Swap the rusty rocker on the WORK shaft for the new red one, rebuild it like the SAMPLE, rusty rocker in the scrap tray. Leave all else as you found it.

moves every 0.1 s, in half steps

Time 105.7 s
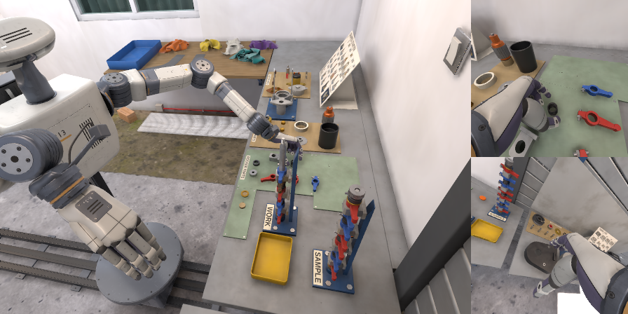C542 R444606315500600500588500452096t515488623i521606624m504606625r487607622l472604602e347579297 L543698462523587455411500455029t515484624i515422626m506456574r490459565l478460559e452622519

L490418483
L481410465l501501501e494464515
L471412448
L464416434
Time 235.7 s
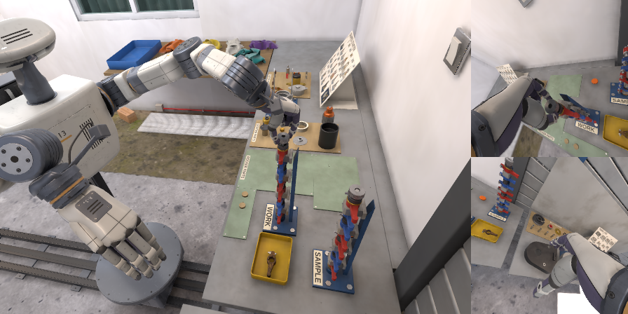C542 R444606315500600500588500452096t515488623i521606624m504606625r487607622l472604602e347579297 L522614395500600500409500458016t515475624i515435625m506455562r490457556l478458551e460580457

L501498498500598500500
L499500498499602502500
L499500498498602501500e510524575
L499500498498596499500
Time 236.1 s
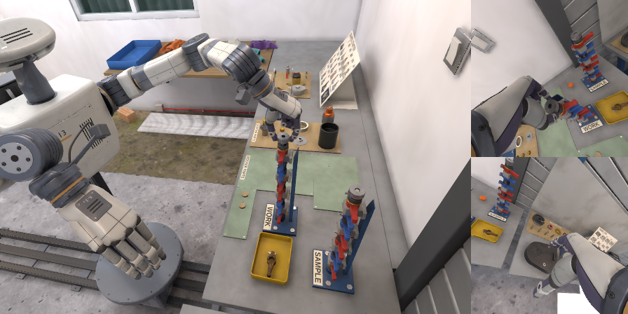C542 R444606315500600500588500452096t515488623i521606624m504606625r487607622l472604602e347579297 L522614394500600500404500527016t515476624i515435625m506455562r490457556l478458551e463584475

L499498498498562499500
hold
hold
hold
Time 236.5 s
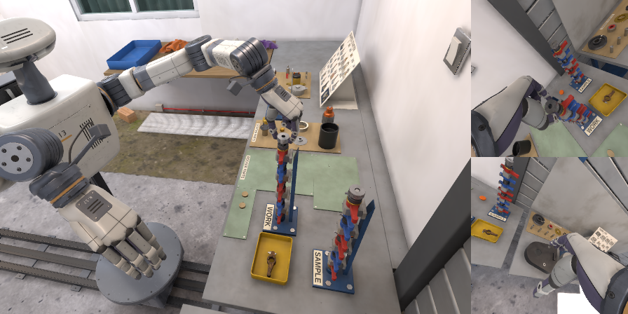C542 R444606315500600500588500452096t515488623i521606624m504606625r487607622l472604602e347579297 L521614394500600499415500552016t515476624i515435625m506455562r490457556l478458551e463586479

L496500501t500493499i501507498
L493500504t501500500i500501500
L488502507t500503500i500498500
L485502510502500501500t500505500i500497500
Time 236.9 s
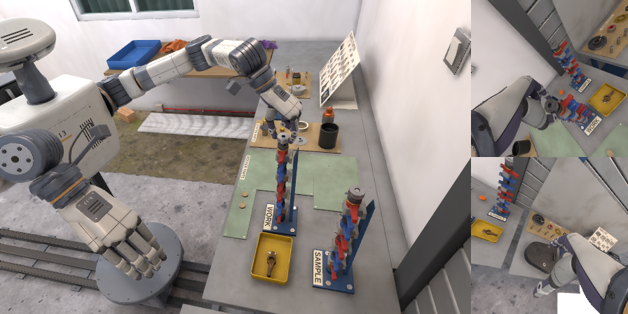C542 R444606315500600500588500452096t515488623i521606624m504606625r487607622l472604602e347579297 L521614395500600499415501552018t516476624i514430626m506455562r490457556l478458551e463586480

L482502512t500511500i501491499m500501503r500501502l500501501
L480504511502498501500t500520500i501481498m500501506r500503503l501503503
L471504506500494500500t500515500i502482498r500502506l500501504
L463502498500490500500i502486499m500500506r500501504l500501503
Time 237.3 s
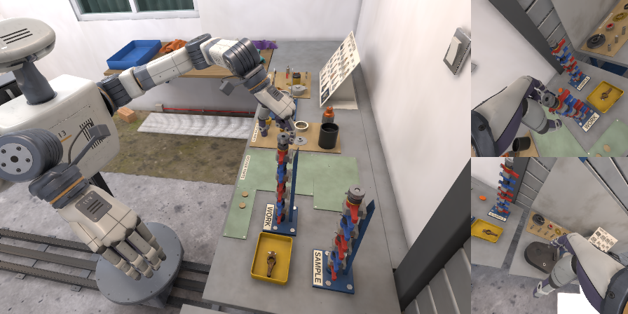C542 R444606315500600500588500452096t515488623i521606624m504606625r487607622l472604602e347579297 L516615396500600499414501551045t515494624i515410625m506456568r490460559l478460553e463586483

L462500496500488500500t500502500i500498500m500500506l501501505
L468502497502486501500i499504501r500500502
L473502507502486501500i499507501r500500502l501500504
L477500514502486501500i499510501m500500501r500500502l500500502
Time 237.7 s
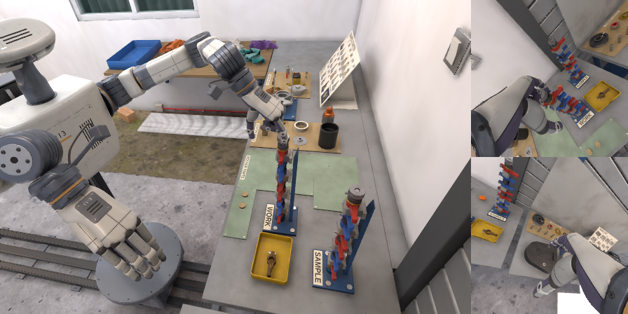C542 R444607314500600500588500452096t515488623i521606624m504606625r487607622l472604602e346579297 L509615395501600500410501544051t515496624i517402624m506456573r490460563l479461558e462585484

L485500525500486500500i498512502r500500502
L496502530499486502500i497511501r500500502e495492517
L512502532499484502500i497507501r500500502
L522502527502484501500i496501500
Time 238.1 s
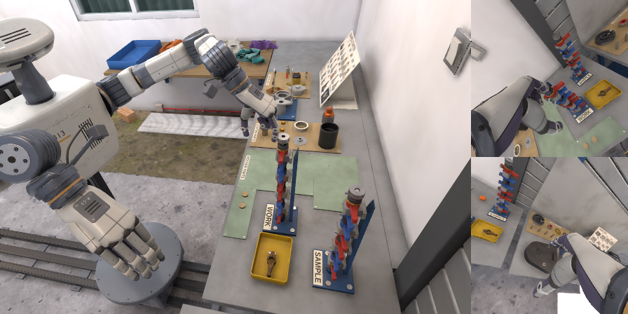C542 R443606315500600500588500452096t515488623i521606624m504606625r487607622l472604602e346579297 L507614399500600499407501536044t515496624i516418626m506456574r490460565l478461559e462584488

L529504514502484501500i497497499
L531504502502486501500i497493499
L530504490500486500500i498490499
L527504478500486500500i499486499
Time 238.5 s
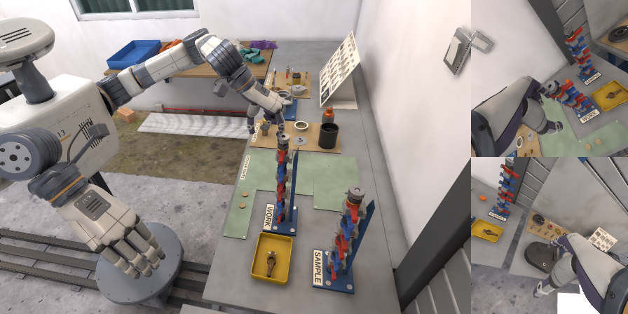C542 R443606315500600500588500452096t515488623i521606624m504606625r487607622l472604602e347579297 L512614402501600500403501526042t515496624i513421625m506456574r490460566l478461559e462583485

L521504469499488502500i500486499
L509504459499490502500i501489499
L495502459502488501500i503495500
L484500467502488499500i503499501
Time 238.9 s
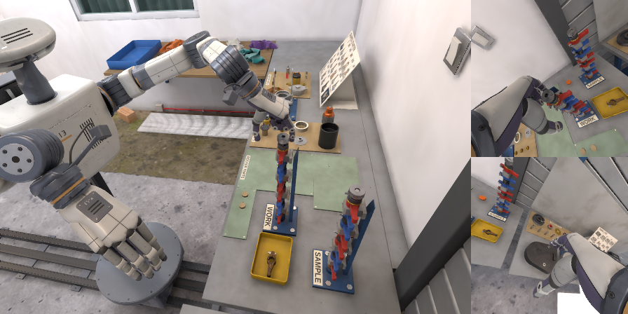C542 R444607314500600500588500452096t515488623i521606624m504606625r487607622l472604602e347579297 L514615395500600500401500517050t515496624i513404624m506456574r490460566l478461559e463583477

L479498480501488498500i502502501
L476498489498488499500i501505501
L476500497500486500500i501507501
L474500505500486500500i500511501
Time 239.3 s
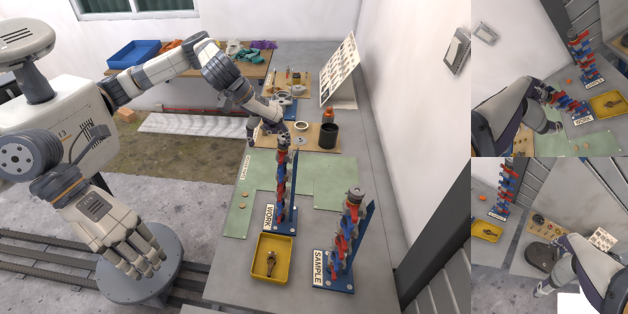C542 R444607315500600500588500452096t515488623i521606624m504606625r487607622l472604602e347579297 L510615391501600500400501508052t515496624i517401624m506456574r490460566l478461559e462581473

L475500514500486500500i498513501e496488507
L483500524500486500500i497513501
L497500532501486502500i496510500
L511502534501484502500i496504500
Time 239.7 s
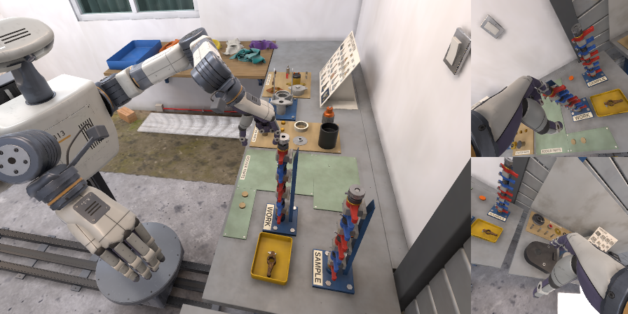C542 R443606314500600500588500452096t515488623i521606624m504606625r487607622l472604602e346579297 L506615394501600500400501500044t515496624i517417626m506456574r490460566l478461559e462580475

L522504525499484502500i496499500
L529504514500484500500i497495500
L533506501502486501500i498491500
L536506491502486501500i499487500
